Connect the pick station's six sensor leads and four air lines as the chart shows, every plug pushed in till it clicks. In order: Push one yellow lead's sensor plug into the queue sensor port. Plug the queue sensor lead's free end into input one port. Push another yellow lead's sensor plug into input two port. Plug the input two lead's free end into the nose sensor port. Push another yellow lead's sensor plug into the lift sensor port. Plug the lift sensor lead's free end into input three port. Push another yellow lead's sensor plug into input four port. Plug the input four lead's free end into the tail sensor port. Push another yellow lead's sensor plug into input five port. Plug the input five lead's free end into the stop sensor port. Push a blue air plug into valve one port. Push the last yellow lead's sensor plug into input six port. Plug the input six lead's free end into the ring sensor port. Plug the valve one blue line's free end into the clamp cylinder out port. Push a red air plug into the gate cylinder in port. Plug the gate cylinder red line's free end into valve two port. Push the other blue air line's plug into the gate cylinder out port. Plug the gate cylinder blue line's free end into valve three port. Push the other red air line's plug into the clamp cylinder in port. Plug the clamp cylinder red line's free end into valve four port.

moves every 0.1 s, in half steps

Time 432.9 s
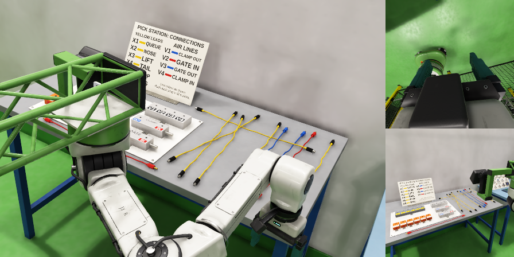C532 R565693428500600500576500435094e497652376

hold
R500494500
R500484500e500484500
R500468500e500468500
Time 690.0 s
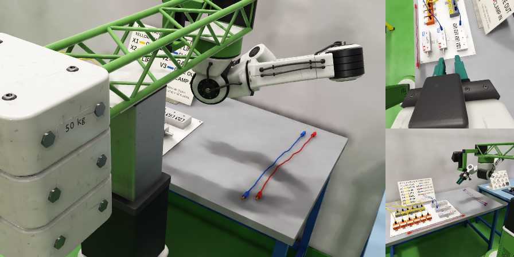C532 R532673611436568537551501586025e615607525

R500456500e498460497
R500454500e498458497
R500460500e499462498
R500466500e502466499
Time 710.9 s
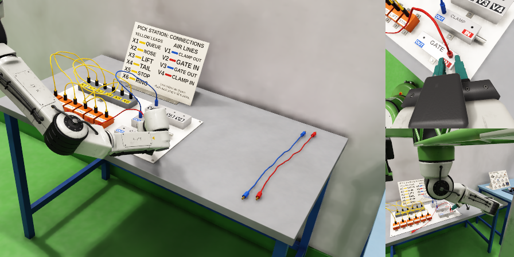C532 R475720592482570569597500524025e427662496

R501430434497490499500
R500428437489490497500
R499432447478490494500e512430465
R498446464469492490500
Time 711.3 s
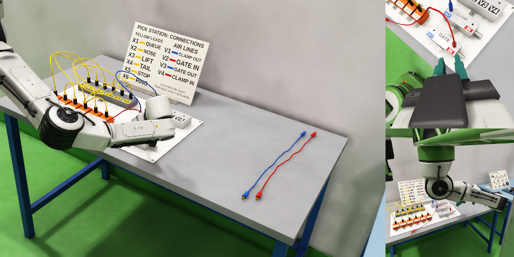C532 R476706580480576562595500531025e428650487

R498460480465496488500
R499476494472498491500
R501486497480498493500
R500494500489500497500
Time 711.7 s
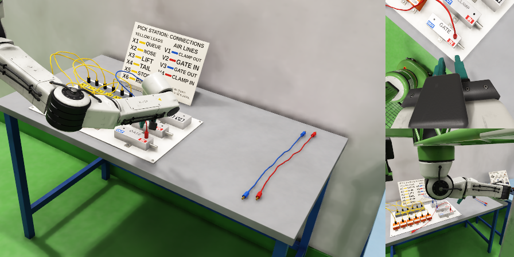C532 R475700577484588545594500533025e433636487

hold
hold
hold
R499498503503498501500
R496492509506498499500
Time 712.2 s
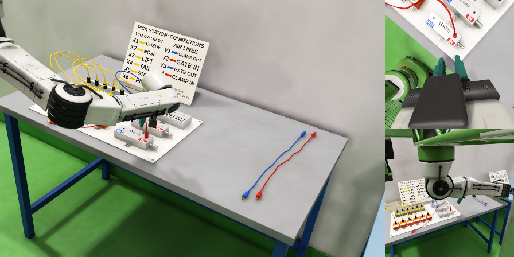C532 R475699577484588544594500533025e434635487

R492486518513496499500e496496493
R488480528521494497500e495496491
R488472535527494496500e490502487
R486462543534496494500e486508485
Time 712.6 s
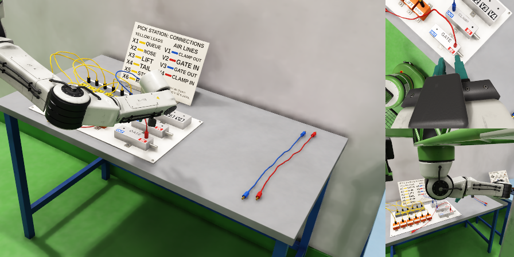C532 R473695583484582555593493536025e433635485

R488452547540498493500e483508482
R492444546544500493500e482506481
R499438542547504489500e478510478
R511432538546510487500e477508476
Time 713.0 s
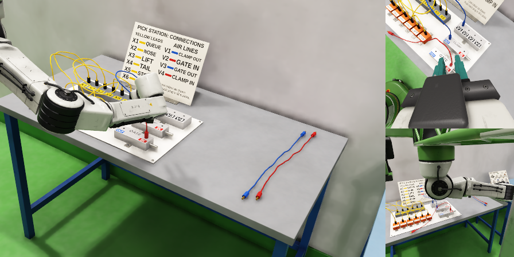C532 R472686591488565575592480533025e429636481

R521430527546518487500e473510474
R531434517543524486500e470512473
R540444502536530486500e468514473
R550458487530536487500e465514472
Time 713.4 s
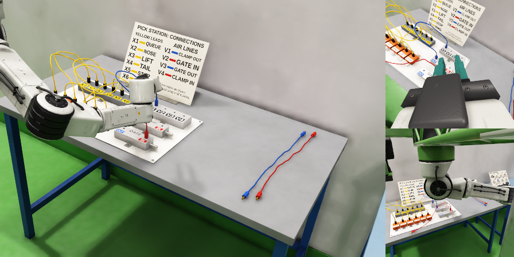C532 R478670596508537593592461507025e423638476

R555476470520542491500e465512472
R554498457511544496500e464514475
R548522447502544499500e464512475
R539544440490542503500
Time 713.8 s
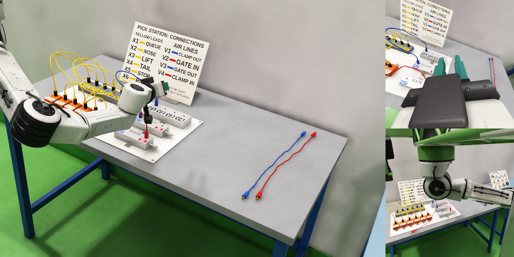C532 R489669588538527589588458476025e416640470

R526556441480536505500e473506481
R514558445473530504500e479504487
R501560451468522505500e482504490
R489558458466516506500e488500491
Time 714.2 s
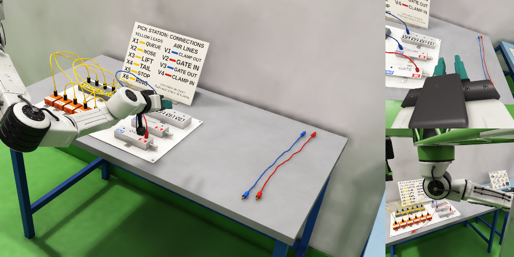C532 R493682576554543572582455465025e411641467

R481556460466512509500e491500493
R473552462467506510500e491498493
R469548467471502510500e493498495
R469542472474500511500e495498496
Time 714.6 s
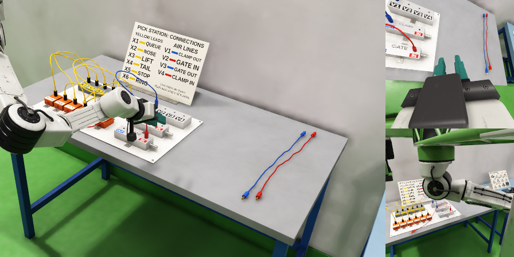C532 R488693568554562557583453471025e409641465

R472534477478500510500e496500498
R476524482483498507500e496498498
R483516487490498506500e499496498
R491508493495500503500
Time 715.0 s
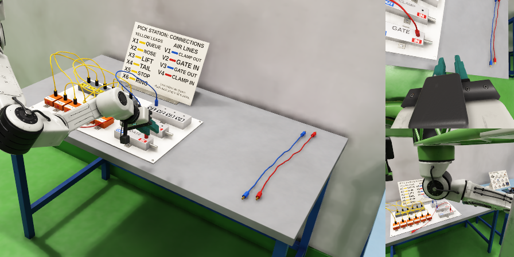C532 R483699564550571549586455478025e408641465

R497502499498500501500
hold
hold
hold
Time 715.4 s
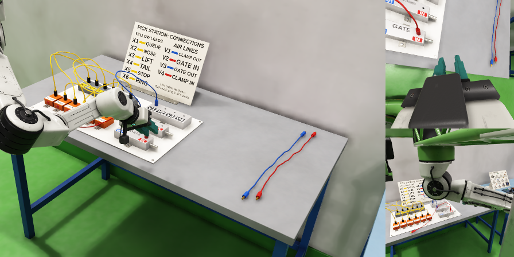C532 R482699564550572548587455478025e408641465

B502495500
B506488500
B509482500
B512476500
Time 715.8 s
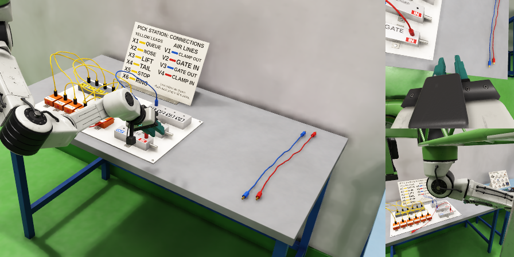C532 R489699563550572548587455478025e413641464

B515469500
B519463500
B522458500
B523452500
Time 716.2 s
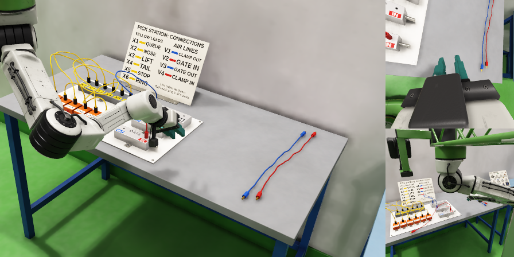C532 R508699562550572548587455478025e431641463

B525448500
B528444500
B530441500
B530439500
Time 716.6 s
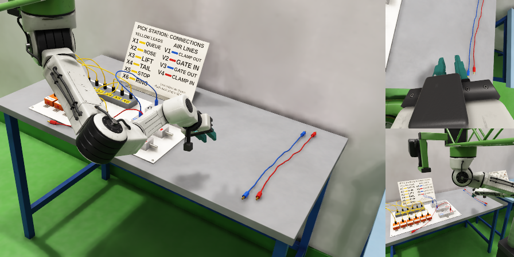C532 R536699560550572548587455478025e458641461

B531438500
B532437500
B531436500
B531437500
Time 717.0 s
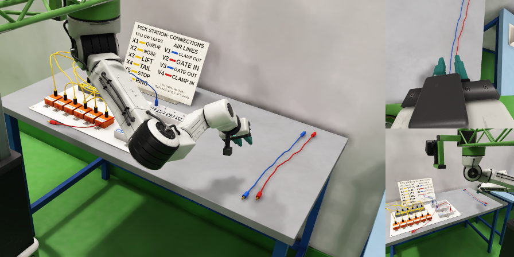C532 R567699557550572548587455478025e489641459

B530439500
B529442500
B528444500
B526448500
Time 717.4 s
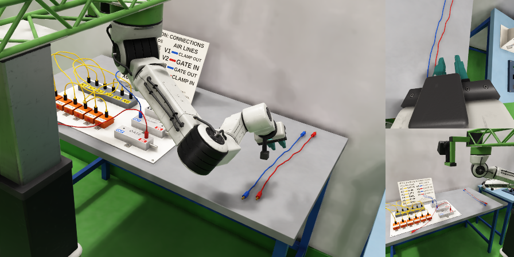C532 R595699556550572548587455478025e518641457

B524452500
B521457500
B519463500
B516468500
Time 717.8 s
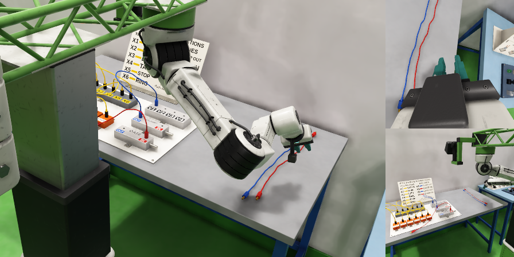C532 R615699554550572548587455478025e539641455

B512474500
B509481500
B506488500
hold
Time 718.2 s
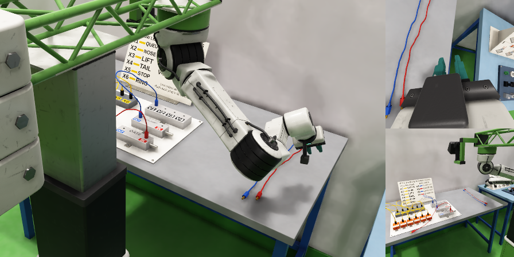C532 R624699553550572548587455478025e549641454

hold
hold
hold
hold
hold
